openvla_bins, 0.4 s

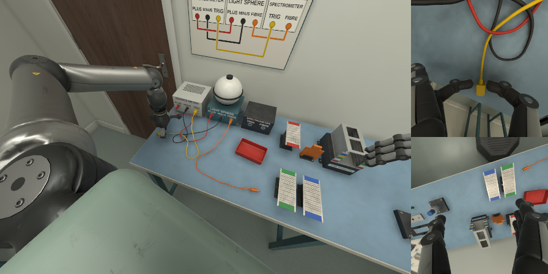R 460 74 334, 0 63 78, -84 -43 34, 126, tips 0 -75 145, 23 74 147, 0 74 147, -23 74 147. L -214 -26 803, -8 57 82, 7 82 -57, 21, tips 0 20 129, 23 -98 133, 0 -18 131, -23 -102 130. Base. Head 33 51. Camera 1478, 0 -63 -78

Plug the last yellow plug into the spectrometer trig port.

128 128 128 128 128 128 255 128 128 128 128 128 128 128 128 128 128 128 128 127 135 137 128 127 127 42 128 128 128 128 128 128 128 128 128 128 128 128 128 128 128 128 128
